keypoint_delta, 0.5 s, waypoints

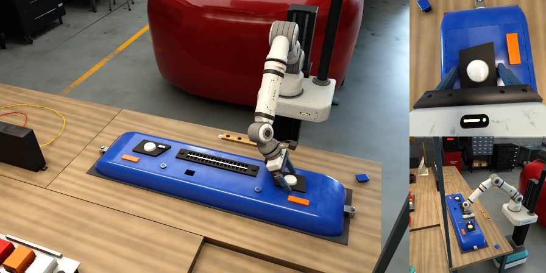R 291 969 966, 52 83 -19, -35 0 -94, 88. Base. Camera 1060, -1 62 79, 100 2 0

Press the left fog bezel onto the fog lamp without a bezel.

R499499501494499479509498520 B500500500
